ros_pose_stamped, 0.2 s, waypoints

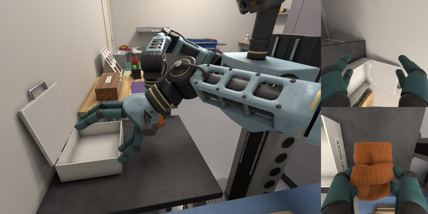R 427 2 941, 0 0 -100, -100 -3 0, 27, tips 19 -21 131, 19 22 131, -19 23 131, -19 -24 131. L 566 224 1042, 82 1 -58, 58 0 82, 104, tips 19 60 131, 19 -60 131, -19 -59 131, -19 60 131. Base. Camera 495 534 1267, -15 -88 -45, -99 17 0
right_pose: {position: {x: 0.4275, y: 0.0016, z: 0.9414}, orientation: {x: 0.718, y: -0.696, z: -0.002, w: 0.001}}
right_gripper: {position: 0.0275}
right_thumb: {thumb_x: 0.0186, thumb_y: -0.0214, thumb_z: 0.1309}
right_index: {index_x: 0.0186, index_y: 0.0223, index_z: 0.1306}
right_middle: {middle_x: -0.0186, middle_y: 0.0232, middle_z: 0.1312}
right_ring: {ring_x: -0.0186, ring_y: -0.0236, ring_z: 0.1313}
left_pose: {position: {x: 0.5665, y: 0.2238, z: 1.0419}, orientation: {x: 0.627, y: 0.629, z: 0.327, w: 0.324}}
left_gripper: {position: 0.1037}
left_thumb: {thumb_x: 0.0187, thumb_y: 0.0602, thumb_z: 0.1311}
left_index: {index_x: 0.0186, index_y: -0.0597, index_z: 0.1310}
left_middle: {middle_x: -0.0186, middle_y: -0.0595, middle_z: 0.1312}
left_ring: {ring_x: -0.0186, ring_y: 0.0596, ring_z: 0.1313}
base: {forward: 0.0000, left: 0.0000, turn_left: 0.000}

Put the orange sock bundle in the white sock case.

right_pose: {position: {x: 0.4275, y: 0.0017, z: 0.9418}, orientation: {x: 0.718, y: -0.696, z: -0.002, w: 0.001}}
right_gripper: {position: 0.0262}
right_thumb: {thumb_x: 0.0186, thumb_y: -0.0210, thumb_z: 0.1308}
right_index: {index_x: 0.0186, index_y: 0.0210, index_z: 0.1304}
right_middle: {middle_x: -0.0186, middle_y: 0.0216, middle_z: 0.1309}
right_ring: {ring_x: -0.0186, ring_y: -0.0222, ring_z: 0.1311}
left_pose: {position: {x: 0.5667, y: 0.2239, z: 1.0419}, orientation: {x: 0.627, y: 0.629, z: 0.327, w: 0.323}}
left_thumb: {thumb_x: 0.0186, thumb_y: 0.0599, thumb_z: 0.1315}
left_index: {index_x: 0.0186, index_y: -0.0604, index_z: 0.1312}
left_middle: {middle_x: -0.0186, middle_y: -0.0598, middle_z: 0.1311}
left_ring: {ring_x: -0.0186, ring_y: 0.0605, ring_z: 0.1314}
base: {forward: 0.0084, left: 0.0000, turn_left: 0.000}
